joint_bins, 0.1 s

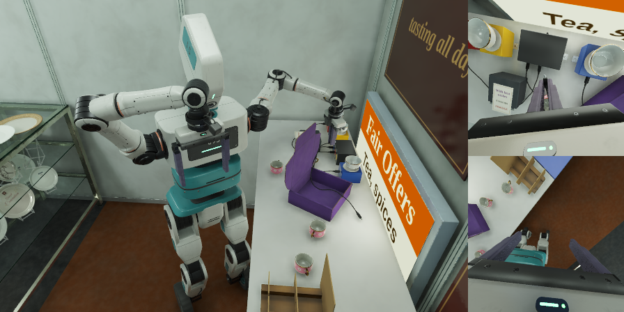R joints 151 27 -111 93 -37 99 -120, 353 -119 439, 0 0 -100, 0 -100 0, 128. L joints 77 137 -90 102 -92 79 -137, 44 691 131, -9 13 -99, 97 -21 -12, 10. Torso joints 397. Base. Camera 1078 -369 1030, -74 36 -57, 45 89 -3

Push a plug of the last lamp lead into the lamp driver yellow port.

128 128 128 128 128 128 128 255 132 127 117 131 121 119 119 0 128 128 128 128
